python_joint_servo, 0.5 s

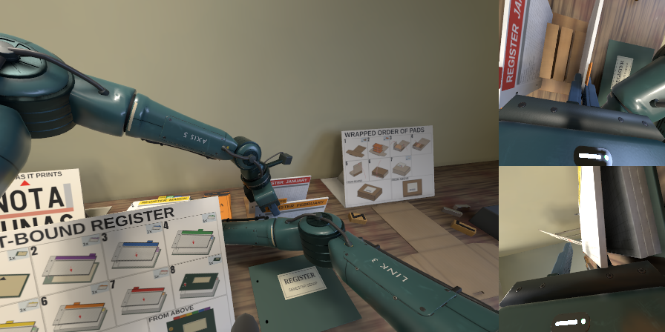R joints 65 -10 -104 58 102 13 -120, 490 302 51, 36 92 -15, -1 -16 -99, 37. L joints 120 6 -126 94 -48 37 -19, 448 -80 138, 6 -41 -91, -99 -15 0, 5. Torso joints 346. Base. Camera 119 -2 496, 84 -2 -54, -2 -100 0
right.servo_j([1.142, -0.181, -1.820, 1.017, 1.781, 0.223, -2.089])
right.gripper.move(0.037)
left.servo_j([2.100, 0.108, -2.201, 1.637, -0.843, 0.641, -0.331])
left.gripper.move(0.005)
torso.move(0.346)
base.move(0.000, 0.000, 0.000)

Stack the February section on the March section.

right.servo_j([1.176, -0.114, -1.872, 1.165, 2.033, 0.289, -2.310])
left.servo_j([2.161, 0.128, -2.160, 1.628, -0.786, 0.717, -0.351])
left.gripper.move(0.000)
torso.move(0.345)
